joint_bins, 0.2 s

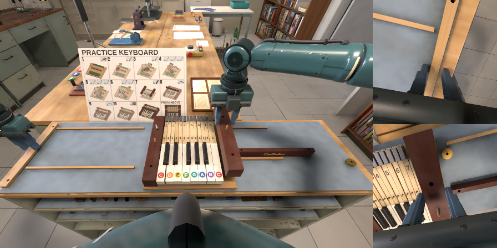R joints 99 31 -101 92 99 -84 -121, 485 -125 132, -2 -1 -100, 1 -100 0, 40. L joints 61 72 -65 71 83 -85 -2, 450 550 42, -1 0 -100, 0 100 0, 27. Torso joints 357. Base. Head 0 45. Camera 111 0 488, 71 0 -70, 0 -100 0

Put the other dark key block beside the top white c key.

125 128 127 129 125 131 129 69 128 128 128 128 128 128 128 64 128 128 128 128 128 128
